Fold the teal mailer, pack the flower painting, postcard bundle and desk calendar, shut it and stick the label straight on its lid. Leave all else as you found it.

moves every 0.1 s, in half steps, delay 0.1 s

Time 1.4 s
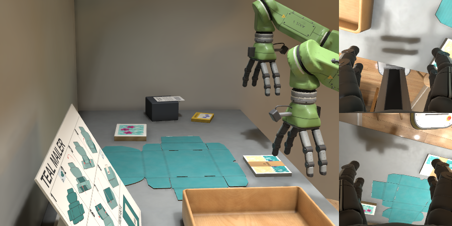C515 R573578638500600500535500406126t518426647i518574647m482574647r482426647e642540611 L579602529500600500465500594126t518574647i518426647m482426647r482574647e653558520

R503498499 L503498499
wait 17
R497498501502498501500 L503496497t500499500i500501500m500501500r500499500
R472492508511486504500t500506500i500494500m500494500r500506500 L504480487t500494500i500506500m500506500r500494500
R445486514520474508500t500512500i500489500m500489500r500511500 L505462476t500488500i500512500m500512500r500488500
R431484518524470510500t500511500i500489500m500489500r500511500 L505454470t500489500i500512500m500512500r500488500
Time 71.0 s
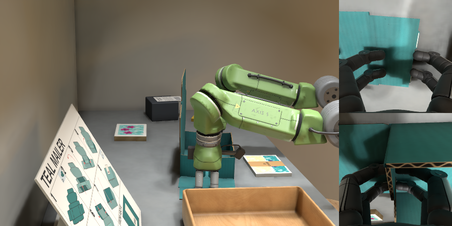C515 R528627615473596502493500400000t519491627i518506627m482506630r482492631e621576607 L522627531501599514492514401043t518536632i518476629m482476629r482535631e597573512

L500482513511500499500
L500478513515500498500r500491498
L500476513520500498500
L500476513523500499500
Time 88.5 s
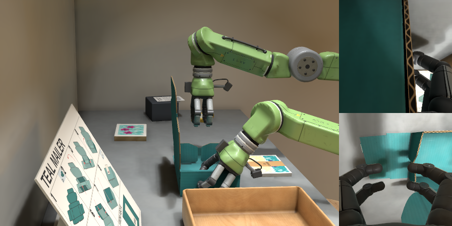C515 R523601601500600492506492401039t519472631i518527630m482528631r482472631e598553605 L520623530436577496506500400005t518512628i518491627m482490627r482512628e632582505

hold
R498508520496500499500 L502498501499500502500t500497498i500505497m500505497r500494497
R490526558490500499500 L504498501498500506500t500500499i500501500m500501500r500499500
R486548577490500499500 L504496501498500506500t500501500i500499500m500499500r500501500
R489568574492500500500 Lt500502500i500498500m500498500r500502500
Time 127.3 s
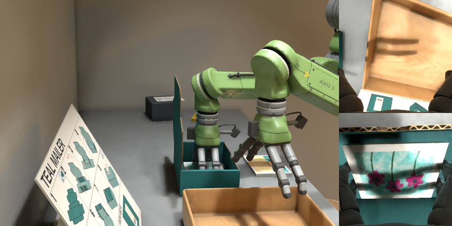C515 R524624559500600500506500400126t519419641i518583641m482583641r482417641e593559592 L551598489500600500536500407126t518602627i518399629m482397629r482602629e621561508

Rt500498499i500501499m500501499r500499499
Rt500498498i500502498m500502498r500498498
R501500503t500498498i500503498m500503498r500497497
Rt500497498r500497498
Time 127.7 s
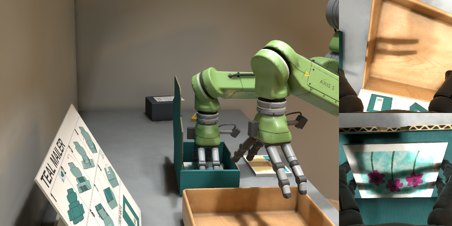C515 R524624559500600500506500400126t519416639i518585639m482585639r482416639e593559592 L551598489500600500536500407126t518602627i518399629m482397629r482602629e621561508

Rt500496498
R502498501i500502500m500502500r500498500
Ri500502499m500502499
Rt500499500r500499500
hold
R502494501 L502494501
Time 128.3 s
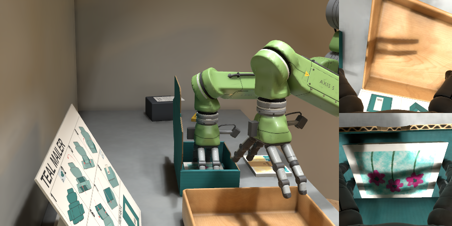C515 R524624559500600500506500400126t519411637i518588637m482588637r482412638e593559592 L551598489500600500536500407126t518602627i518399629m482397629r482602629e621561508

R502480501m500501500r500499500e498482499 L502480501e498482499
R502464501e498466499 L502464501e498466499
R502454501e498458499 L501452503e498456499
R503454503e498456499 L503452503e498456499
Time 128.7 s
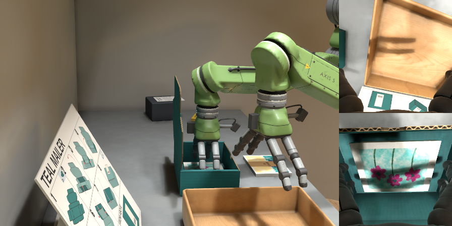C515 R523619559500600500506500400126t519411637i518588637m482589637r482411637e593555592 L551593489500600500536500407126t518602627i518399629m482397629r482602629e621557508

R503462503e498458499 L504462501e498462499
R502478501e498474499 L502478501e498476499
hold
hold
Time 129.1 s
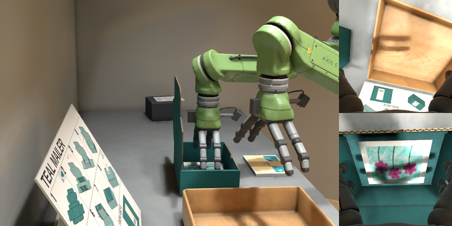C515 R524612559500600500506500400126t519411637i518588637m482589637r482411637e593547593 L551586489500600500536500407126t518602627i518399629m482397629r482602629e621549508

hold
hold
R503494503
R501476503
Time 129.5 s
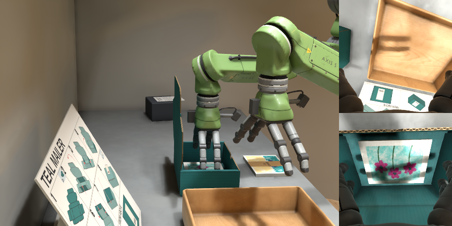C515 R524612559500600500506500400126t519411637i518588637m482589637r482411637e593547592 L551587489500600500536500407126t518602627i518399629m482397629r482602629e621549508

R502458501
R502450501
R507454504t500498498i500503498m500502498r500498498
R536476518t500497497m500503497r500497497
